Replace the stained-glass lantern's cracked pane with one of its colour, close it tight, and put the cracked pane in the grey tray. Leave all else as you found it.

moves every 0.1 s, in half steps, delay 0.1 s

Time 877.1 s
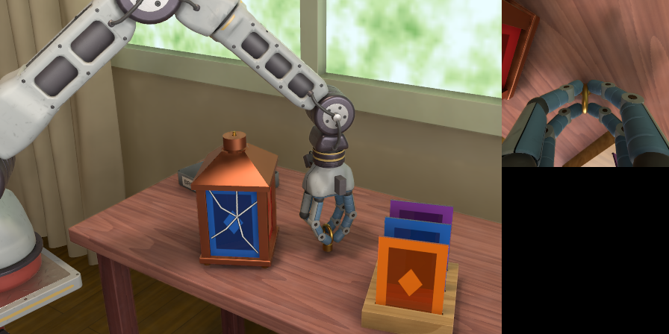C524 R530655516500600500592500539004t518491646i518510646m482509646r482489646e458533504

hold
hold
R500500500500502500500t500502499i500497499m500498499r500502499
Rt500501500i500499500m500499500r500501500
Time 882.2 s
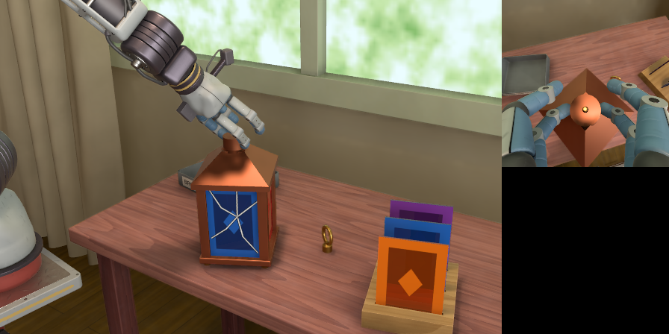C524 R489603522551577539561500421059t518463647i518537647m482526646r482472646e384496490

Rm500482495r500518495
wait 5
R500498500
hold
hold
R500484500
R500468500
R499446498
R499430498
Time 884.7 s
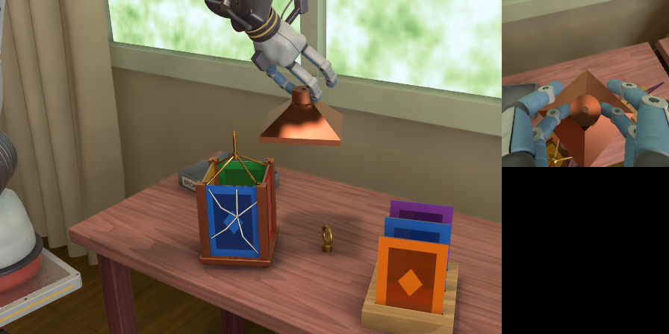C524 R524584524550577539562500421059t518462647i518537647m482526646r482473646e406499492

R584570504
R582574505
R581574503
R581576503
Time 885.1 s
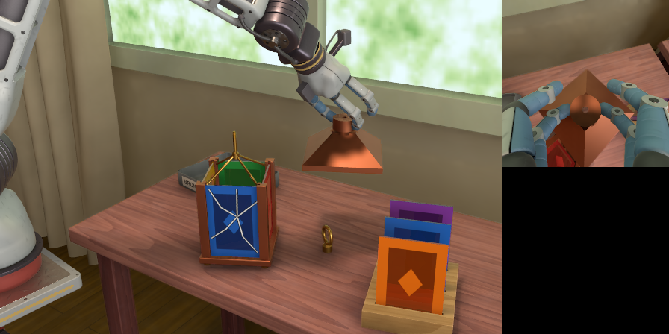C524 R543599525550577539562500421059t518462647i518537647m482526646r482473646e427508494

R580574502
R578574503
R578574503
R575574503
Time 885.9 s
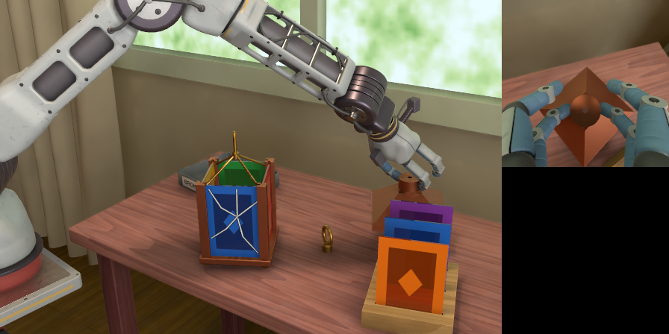C524 R574632526550577539562500421059t518462647i518537647m482526646r482473646e461536496

R507540500
R503528500
R499516498
R497510500
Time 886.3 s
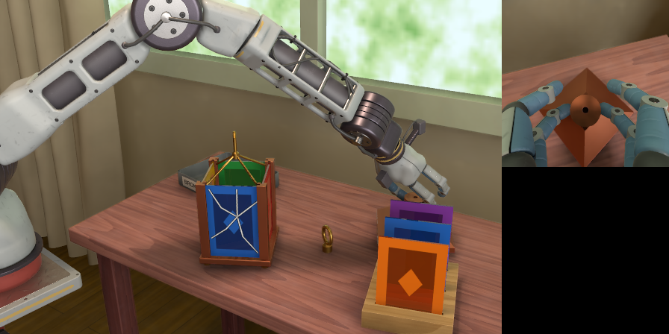C524 R576641527551577539561500421059t518462647i518537647m482526646r482473646e466542496

R499504498
R500500500
hold
hold
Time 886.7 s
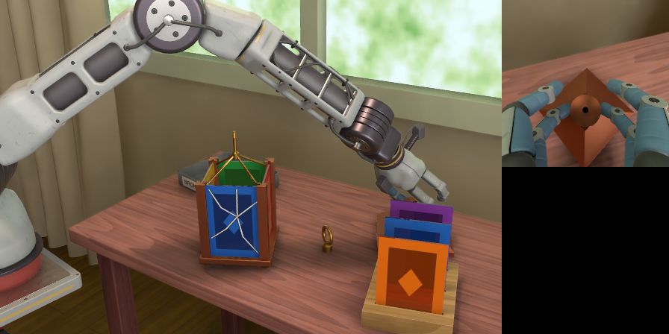C524 R576643527551577539561500421059t518462647i518537647m482526646r482473646e466543496

Rm500506500r500494500
Rm500515500r500485500
Rm500516501r500484501
R500502500m500516500r500484500
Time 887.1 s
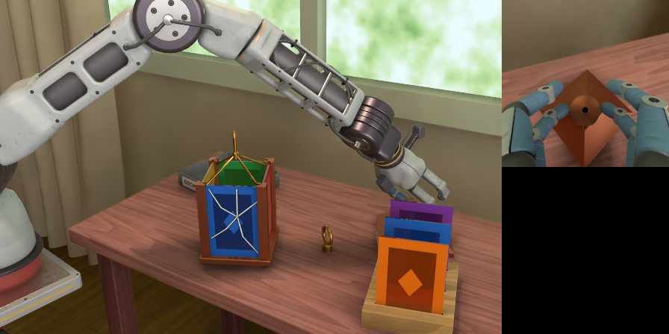C524 R576643527551577539561500421059t518462647i518537647m482534647r482465646e466543496

R500504500m500507500r500494500
Rm500501499r500501499
Rm500498500r500504500
Rm500497500
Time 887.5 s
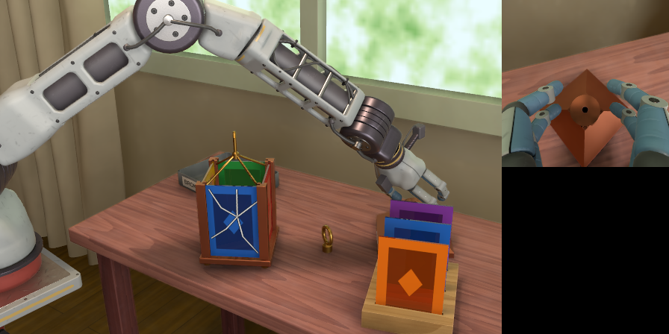C524 R576643527551577539561500421059t518463647i518537647m482543647r482457646e466543496

hold
Rm500499500
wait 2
R495484496t500504500i500496500m500497500r500503500
R488464494t500507500i500493500m500493500r500507500
R473444488504502502500t500510500i500490500m500490500r500510500
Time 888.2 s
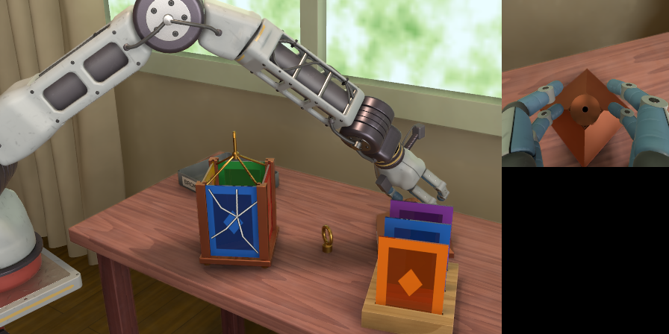C524 R576642526551577539561500421058t518463647i518537647m482541647r482459647e466542496

R455438481507506510500t500511500i500489500m500488500r500512500
R435438477512510516500t500511500i500488500m500488500r500512500
R417450478516512521500t500511500i500488500m500488500r500512500
R409456477517514522500t500506500i500494500m500488500r500512500
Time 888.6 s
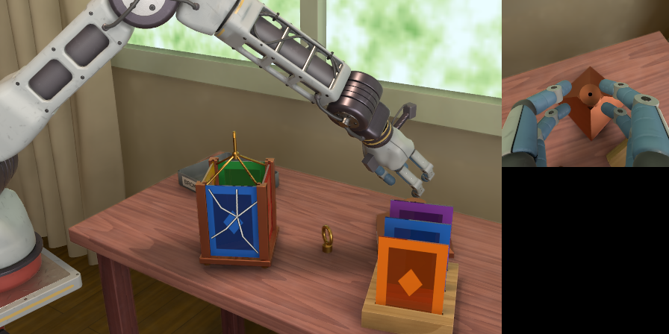C524 R567630523548578541558507419033t518476647i518525647m482529647r482472647e457531493

R406456476517514525500t500504500i500495500m500495500r500505500
R406456476517514525500m500495500r500505500
R406458474515514526500t500505498i500493498m500495498r500505498
R405460475515516526500t500501500i500499500m500497500r500502500
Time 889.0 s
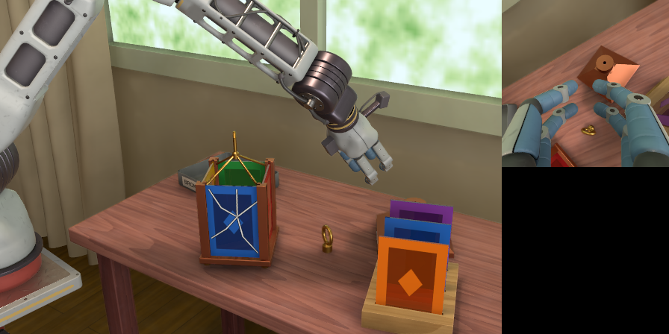C524 R547620518540579546546526415019t518483647i518517647m482519647r482481647e443518489

R403464476515516526500m500499500r500501500
R403468476516516528500t500498501
R402474474515514529500
R401482473515514529500
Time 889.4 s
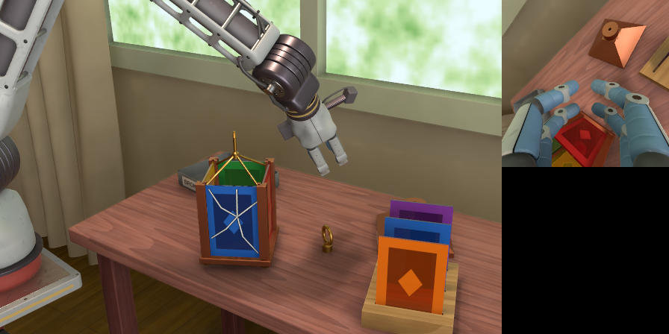C524 R526612512531580551529543415016t518484647i518516647m482516646r482483646e429509486

R399490474513516530500
R399498474513516530500
R401504473512516529500
R406512474512516529500
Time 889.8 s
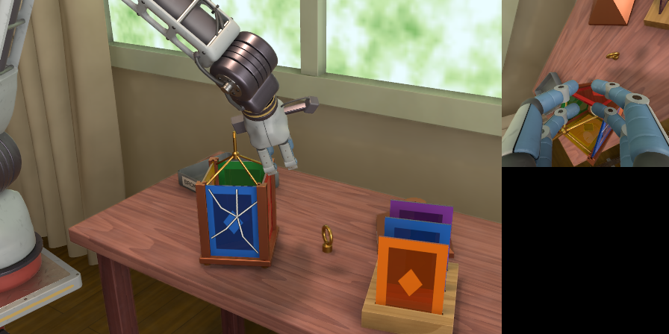C524 R504610507520580556509556417016t518484647i518516647m482516646r482483646e417503484

R416516479510512525500
R438516485506508521500
R460514490504506515500
R481508495
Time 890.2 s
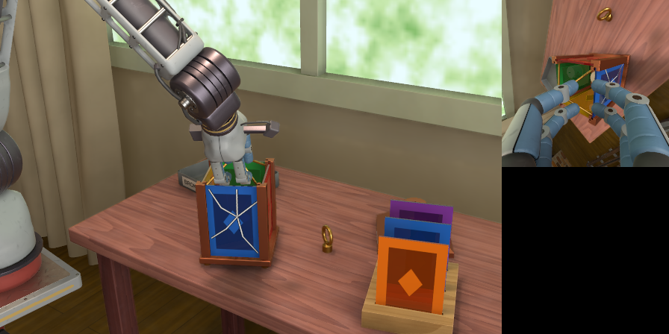C524 R487612502512579560490561422016t518484647i518516647m482516646r482483646e410501482

hold
hold
hold
hold
R500512507
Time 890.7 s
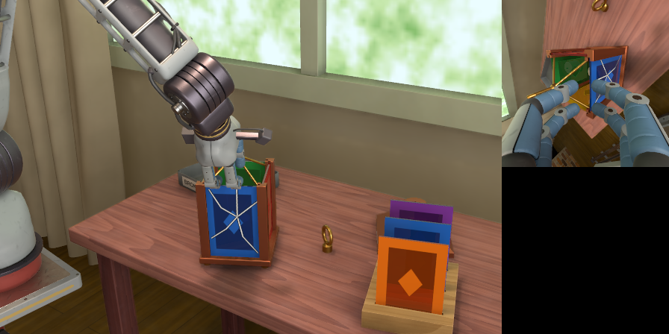C524 R484613502510579561487561422016t518484647i518516647m482516646r482483646e410501481

R502524516
R503532518
R503534513
R502534509
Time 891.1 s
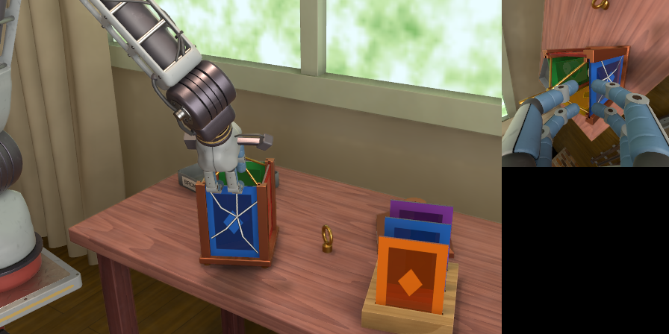C524 R484618504510579561487561422016t518484647i518516647m482516646r482483646e413502482

R501532504
R500528500
R500524500
R500514500
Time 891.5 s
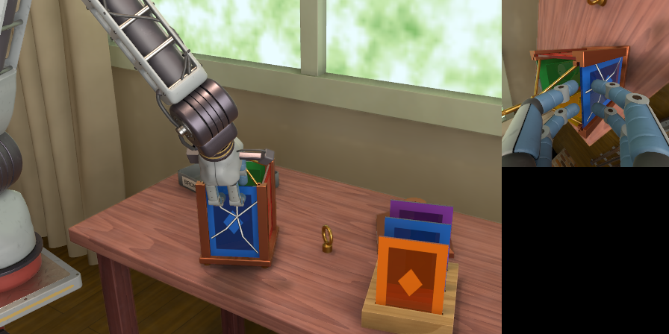C524 R485624505510579561487561422016t518484647i518516647m482516646r482483646e418504481

hold
hold
hold
Rt500504500i500496500m500497500r500503500
Rt500505500i500495500m500495500r500504500
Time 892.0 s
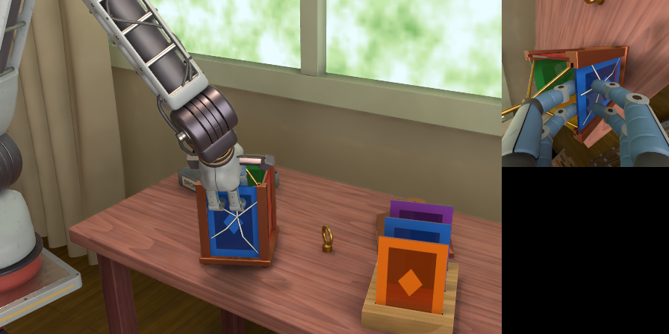C524 R485626505510579561487561422016t518484647i518516647m482516646r482484646e419504480

Rt500506500i500494500r500504500
Rt500501500i500494500m500495500r500505500
Ri500494499m500495500r500505500
Ri500499499m500495500r500505500
Rt500502499i500498499m500499500r500501500
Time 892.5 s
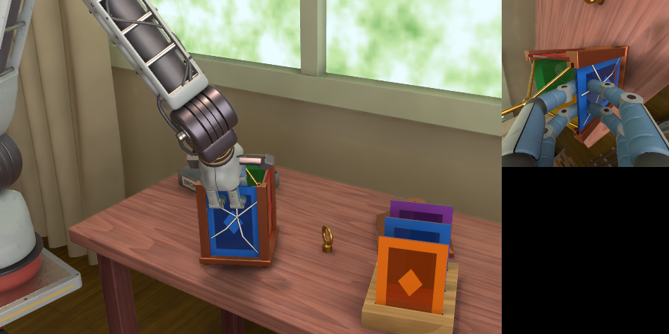C524 R485626505510579561487561422007t518487647i518510647m482510647r482488647e419504481

Rt500506497i500493497m500495497r500506497
Rt500509496i500488495m500490495r500511495
Rt500511496i500485494m500487494r500514494
R500492500498500501500
R500478500493500500500r500513494
R500464503484500502500t500509496
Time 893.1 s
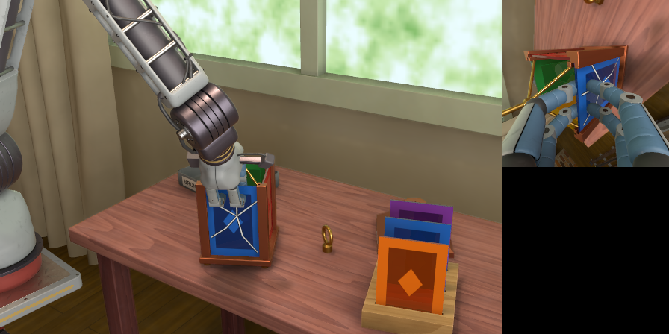C524 R485625505510580559487560421004t518489646i518509647m482509646r482490647e419504481

R499452506472500506500
R499444506462500509500
R500442507456500509500
R500442507453500508500
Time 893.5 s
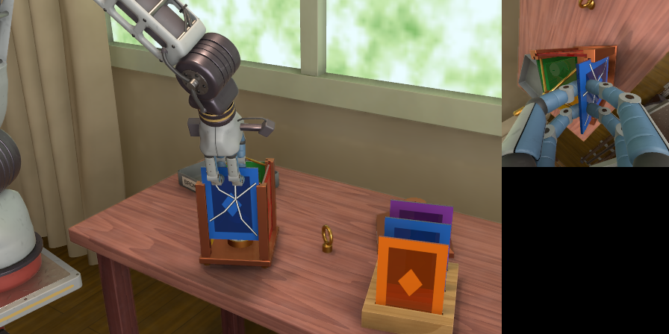C524 R484615506506592539485539409000t518491645i518508646m482508646r482491646e408500487

R500442507449500509500
R500436507453500508500
R501428504465500507500t500505499i500486493m500488494
R501418502480500503500
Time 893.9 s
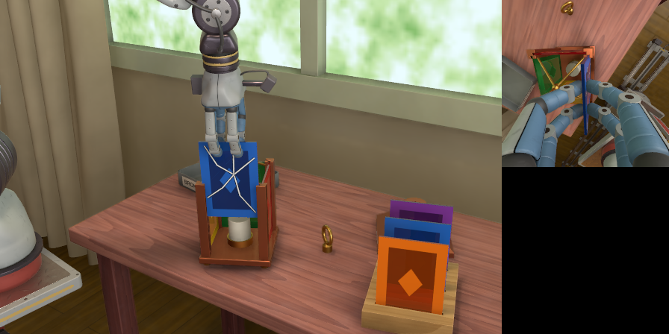C524 R485602506501600506484506401000t518492645i518507647m482508646r482493645e400498492

R500412500491500502500
R486414501
R461424505501498502500
R433442511504494505500
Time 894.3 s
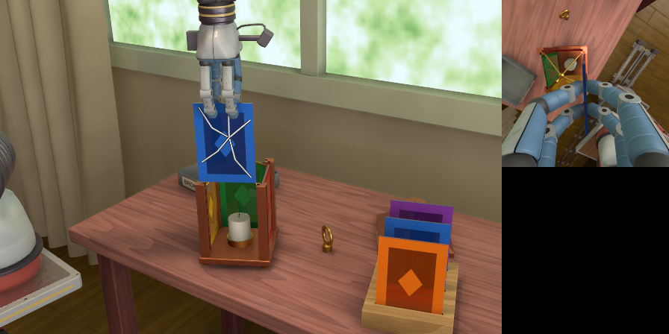C524 R483584506500600500484500401000t518492645i518507647m482508646r482493645e394497492

R411464523506492505500t500504498m500487494r500508497
R412488543509486508500
R423506564513480510500
R449526582518476514500
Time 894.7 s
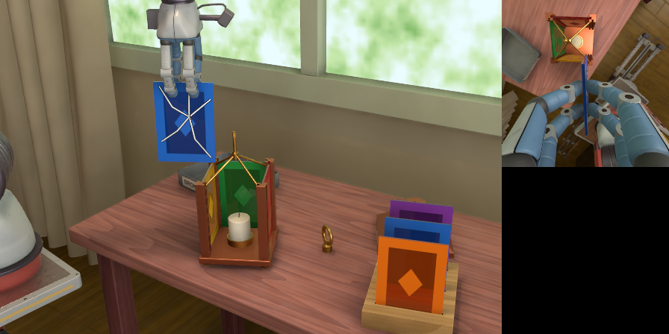C524 R465578513496600504492504400000t518492645i518507646m482508646r482493645e379495490

R475540592521472514500
R500552596523472513500
R516556593521472511500
R525558592523474510500
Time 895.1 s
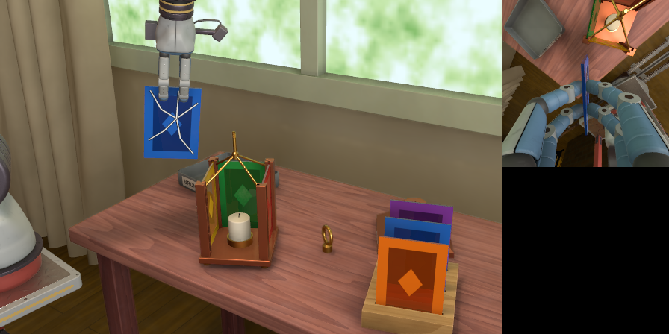C524 R460587532485597516510518402000t518492645i518507646m482507646r482493645e383495492

R532560591523476510500
R534560590523476507500
R534562590525476506500
R533560588525476506500
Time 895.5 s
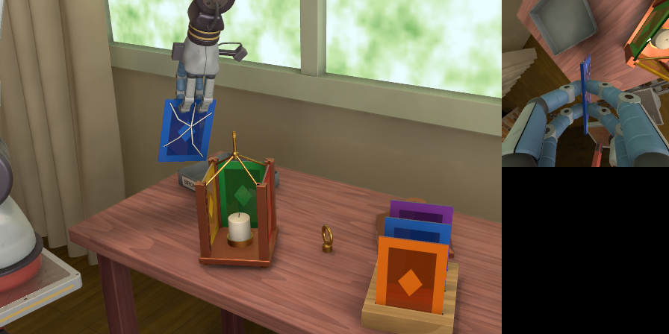C524 R466599552474593527526534410000t518492645i518507646m482507646r482493645e402499500

R534560590526478505500
R533560588526478505500
R533560588525478503500
R533562588527478502500
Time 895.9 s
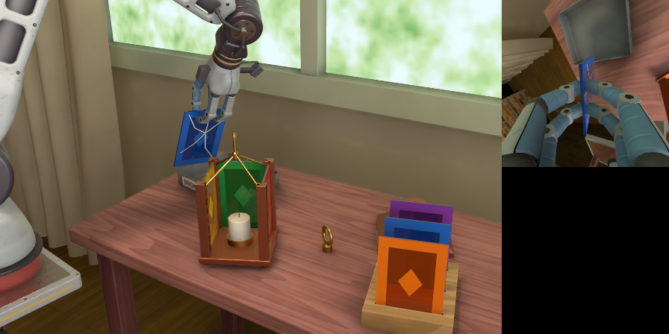C524 R472611571465586538539550423000t518492645i518507646m482507646r482492645e420506510

R533560588528480501500
R531562580527482502500
R526568566521486501500
R517564545516492501500
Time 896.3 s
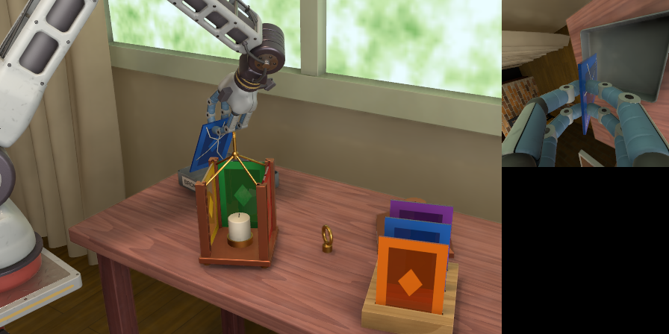C524 R478624589457577547548564440000t518491645i518507646m482507646r482492645e436519522

R510550523508496501500
R503532508
hold
hold
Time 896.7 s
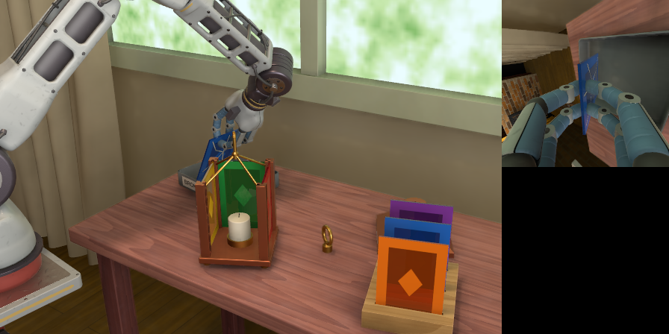C524 R479633594455574549550567445000t518491646i518507646m482507646r482492645e444527527

hold
R505512496504500502500
R508524491506500505500
R511532489508502507500
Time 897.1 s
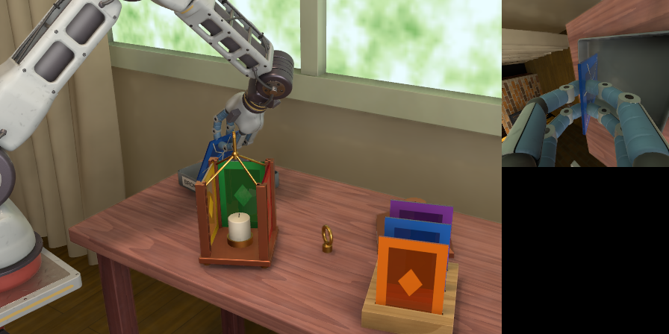C524 R480635593454573550549568446000t518491646i518507646m482507646r482492645e444528527

R510532490509502505500
R510532493508500507500
R508526494506500505500t500504499m500487493
R505514496
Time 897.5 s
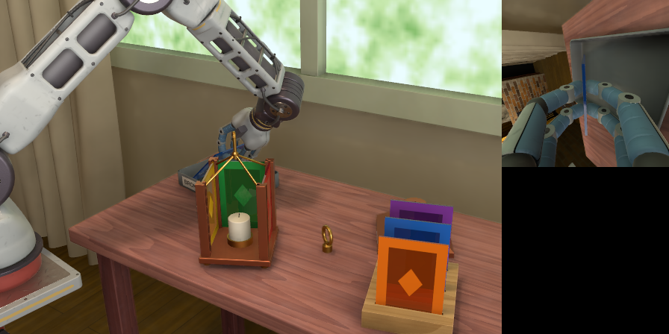C524 R482642592451568555545573449000t518492645i518507646m482507646r482492645e451533527

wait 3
Rt500502499i500489495m500490495r500506498
Rt500501499i500496498m500497498r500502499
Rt500499500i500501500m500501500r500499500
hold
Rt500499500r500499500
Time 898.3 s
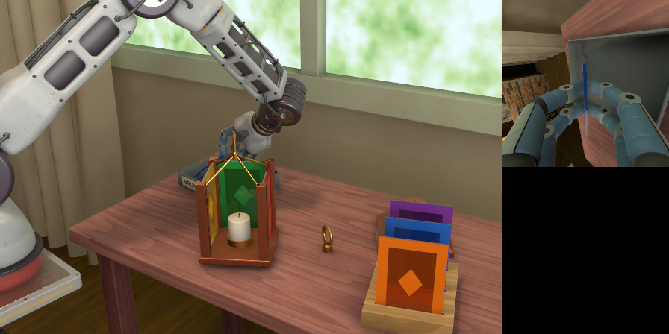C524 R482643591451567555545574450001t518491645i518509647m482509646r482491645e452535526

Rt500498500i500500499m500500499r500499500
Rt500497500i500502499m500503499r500497500
Rt500493501i500509500m500508500r500492501
Rt500490501i500514500m500512501r500489501
Rt500488501i500518499m500513501r500487501
Rt500487500i500514499m500514500r500487500
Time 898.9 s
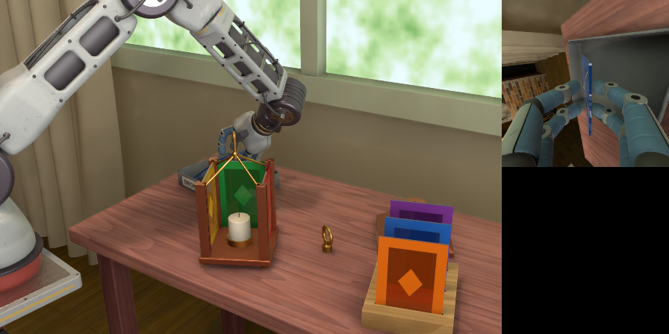C524 R482643591451567555545574450017t518484646i518517647m482516646r482485646e452535526

Rt500488500i500511500m500516499r500487500
Rt500491500i500507501m500515499r500490500
Rm500509499
Rm500501500
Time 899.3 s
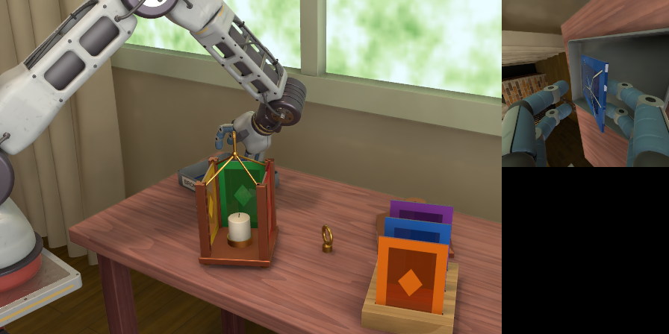C524 R482643591451567556545574450047t518469647i518532646m482534646r482470646e452535526

Rm500496501
R500502500
R500510500494500495500
R500520500486500488500
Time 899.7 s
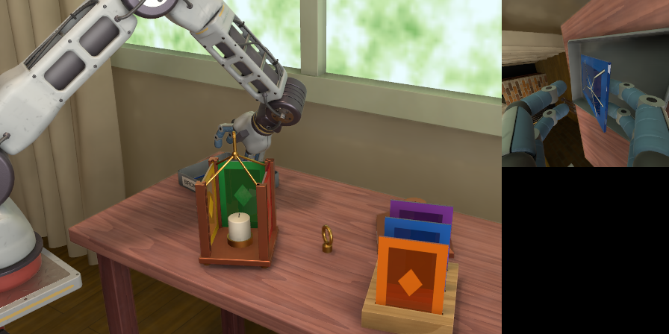C524 R482643591451567555545574450051t518467647i518534647m482535647r482467646e452535526

R498524501479500483500i500498500
R498528501478500481500i500498499
R498528501478500481500m500498499
R498528501478500481500
